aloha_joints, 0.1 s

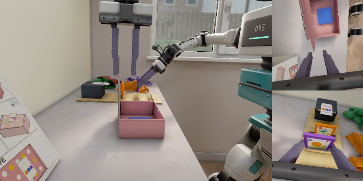R joints 102 78 -117 121 43 -50 65, 535 -361 95, 69 -3 -72, -3 -100 1, 87. L joints 104 15 -91 49 98 -101 -53, 601 150 223, 1 -1 -100, -100 -5 -1, 36. Torso joints 324. Camera 584 652 277, -3 -98 -21, -100 3 3
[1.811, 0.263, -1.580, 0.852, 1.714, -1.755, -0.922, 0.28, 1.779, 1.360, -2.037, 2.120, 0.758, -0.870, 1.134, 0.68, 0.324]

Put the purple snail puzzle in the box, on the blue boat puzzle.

[1.813, 0.261, -1.580, 0.848, 1.714, -1.756, -0.924, 0.28, 1.892, 1.207, -2.039, 2.096, 1.008, -1.022, 1.096, 0.64, 0.323]
